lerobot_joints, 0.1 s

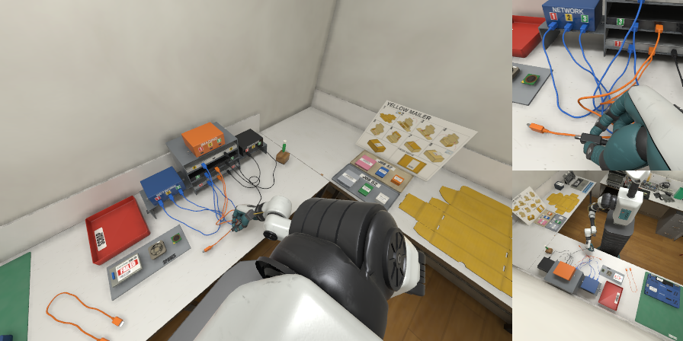R joints -39 31 130 28 -40 46, 286 -230 94, 11 57 -82, 96 -27 -5, 0, tips 16 36 124, 16 58 125, 7 45 63, -10 43 56, -22 42 51. Torso joints 448. Base. Head -50 48. Camera 39 -65 748, 43 -51 -74, -77 -64 0
{"j1.pos": -39.2, "j2.pos": 30.8, "j3.pos": 130.1, "j4.pos": 27.8, "j5.pos": -40.4, "j6.pos": 45.7, "grip.pos": 0, "thumb_x.pos": 16.4, "thumb_y.pos": 35.9, "thumb_z.pos": 123.8, "index_x.pos": 15.9, "index_y.pos": 57.5, "index_z.pos": 125.1, "middle_x.pos": 6.9, "middle_y.pos": 44.9, "middle_z.pos": 63.2, "ring_x.pos": -10.1, "ring_y.pos": 42.9, "ring_z.pos": 55.9, "little_x.pos": -22.1, "little_y.pos": 41.8, "little_z.pos": 51.0, "t1.pos": 447.5, "forward.pos": 0.0, "left.pos": 0.0, "turn_left.pos": 0.0, "pan.pos": -49.9, "tilt.pos": 48.0}

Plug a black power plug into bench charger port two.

{"j1.pos": -41.0, "j2.pos": 33.5, "j3.pos": 132.2, "j4.pos": 15.7, "j5.pos": -41.8, "j6.pos": 62.6, "grip.pos": 0, "thumb_x.pos": 18.3, "thumb_y.pos": 56.4, "thumb_z.pos": 115.8, "index_x.pos": 20.0, "index_y.pos": 36.6, "index_z.pos": 116.1, "middle_x.pos": 6.8, "middle_y.pos": 44.7, "middle_z.pos": 63.3, "ring_x.pos": -10.1, "ring_y.pos": 42.6, "ring_z.pos": 56.2, "little_x.pos": -21.8, "little_y.pos": 41.8, "little_z.pos": 50.9, "t1.pos": 447.5, "forward.pos": -0.1, "left.pos": 0.3, "turn_left.pos": 0.0, "pan.pos": -49.7, "tilt.pos": 48.1}
